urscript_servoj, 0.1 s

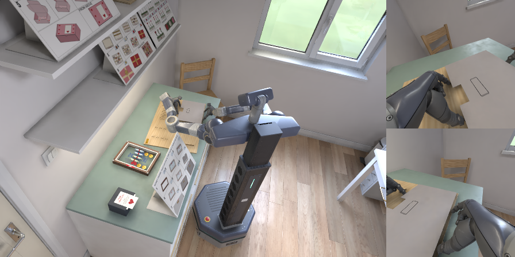R joints 8 81 -103 89 31 -67 134, 551 88 21, 23 49 -84, 91 -41 2, 59, tips 15 -3 125, 15 97 125, 6 43 74, -10 40 66, -21 39 60. L joints 41 77 -79 39 110 -63 -30, 656 282 23, -15 -34 -93, -91 41 0, 58, tips 15 4 125, 15 -96 126, 7 -44 74, -9 -40 66, -21 -39 60. Torso joints 473. Base. Camera -904 721 1422, 66 -25 -70, -26 -96 9
servoj([0.1482, 1.4128, -1.7954, 1.5468, 0.5324, -1.1729, 2.3385]) # right
rq_move(100) # right
set_thumb([0.015, -0.003, 0.125]) # right
set_index([0.015, 0.097, 0.125]) # right
set_middle([0.006, 0.043, 0.074]) # right
set_ring([-0.010, 0.040, 0.066]) # right
set_little([-0.021, 0.039, 0.060]) # right
servoj([0.7199, 1.3435, -1.3773, 0.6874, 1.9271, -1.1081, -0.5163]) # left
rq_move(100) # left
set_thumb([0.015, 0.004, 0.125]) # left
set_index([0.015, -0.096, 0.126]) # left
set_middle([0.007, -0.044, 0.074]) # left
set_ring([-0.009, -0.040, 0.066]) # left
set_little([-0.021, -0.039, 0.060]) # left
set_torso([0.473])
set_base([0.000, 0.000, 0.0000])

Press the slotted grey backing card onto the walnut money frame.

servoj([0.1354, 1.4105, -1.7917, 1.5311, 0.5347, -1.1714, 2.3352]) # right
rq_move(101) # right
set_middle([0.006, 0.043, 0.075]) # right
set_ring([-0.010, 0.040, 0.067]) # right
set_little([-0.021, 0.039, 0.059]) # right
servoj([0.7293, 1.3375, -1.3804, 0.7138, 1.9203, -1.0972, -0.5004]) # left
rq_move(102) # left
set_thumb([0.015, 0.003, 0.125]) # left
set_ring([-0.009, -0.040, 0.065]) # left
set_base([0.000, 0.000, -0.0002])
